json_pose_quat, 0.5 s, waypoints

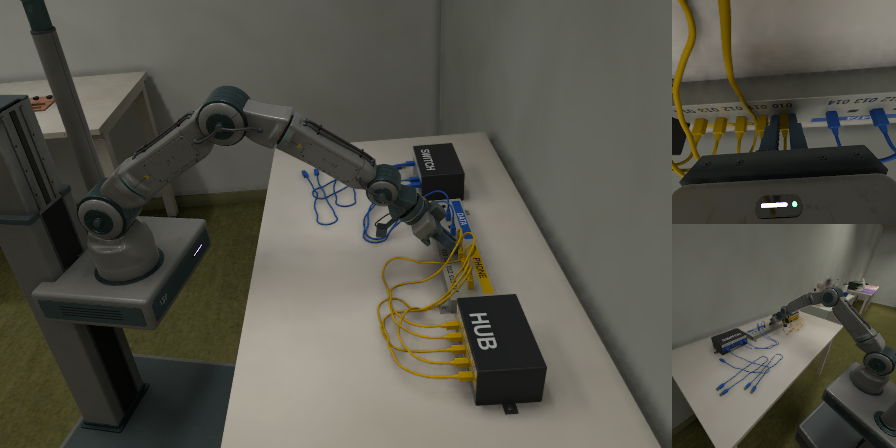R 828 94 56, 66 12 -74, -21 98 -3, 13. Base. Camera 847 -991 816, -21 81 -54, 98 20 -8
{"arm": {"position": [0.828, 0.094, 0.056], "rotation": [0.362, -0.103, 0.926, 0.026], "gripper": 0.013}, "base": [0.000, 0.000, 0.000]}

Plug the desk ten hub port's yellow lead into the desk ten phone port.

{"arm": {"gripper": 0.028}}
